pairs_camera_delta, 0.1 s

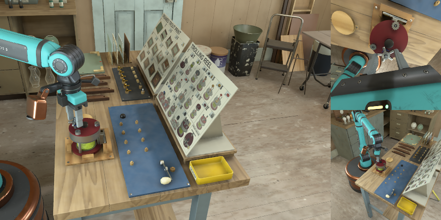R -313 34 1042, -5 84 54, 71 42 -57, 46. Camera 742, 6 -84 -54

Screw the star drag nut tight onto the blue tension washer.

position x=+0 y=+0 z=+0 rotation rx=-0.4 ry=+6.4 rz=+4.3 grip=-10
